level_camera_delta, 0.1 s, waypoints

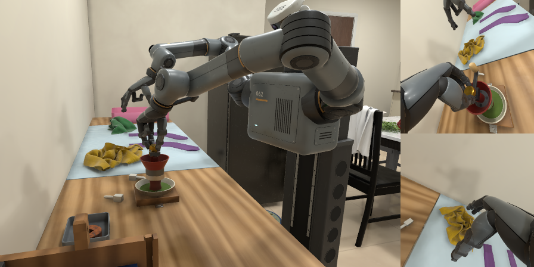R -244 164 1161, 1 100 0, -100 1 1, 96, tips 17 -13 122, 29 107 123, 6 107 125, -13 41 66. L -140 234 869, -1 100 0, 70 0 -71, 19, tips 18 -29 123, 25 -67 124, 6 -63 123, -14 -43 56. Base. Camera 1204, 0 22 98, 100 -1 0

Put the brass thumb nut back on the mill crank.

R499501500500499500499t500500500i500500500m500500500r500500500 L496498497500563499485t504463483i498522491m500515493r500501500 B500500500
